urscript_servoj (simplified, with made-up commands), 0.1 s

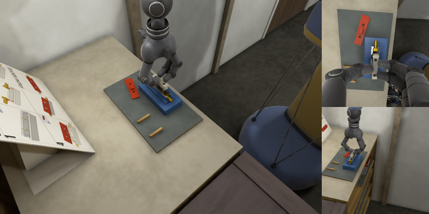R joints 113 30 -117 99 -72 17 -38, 799 -162 895, 0 0 -100, -97 -25 0, 6, tips 0 -15 159, 15 14 160, -15 14 160. Torso joints 585. Base. Camera 998 320 1422, -23 -57 -79, -91 41 -2
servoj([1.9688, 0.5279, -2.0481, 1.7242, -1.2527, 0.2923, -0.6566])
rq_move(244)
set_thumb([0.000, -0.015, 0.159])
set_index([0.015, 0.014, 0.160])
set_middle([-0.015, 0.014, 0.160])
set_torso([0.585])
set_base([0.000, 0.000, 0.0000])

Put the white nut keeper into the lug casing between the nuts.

servoj([1.9659, 0.5273, -2.0496, 1.7194, -1.2511, 0.2910, -0.6607])
rq_move(255)
set_thumb([0.000, -0.011, 0.156])
set_index([0.015, 0.010, 0.158])
set_middle([-0.015, 0.010, 0.158])
set_base([0.000, 0.000, 0.0002])
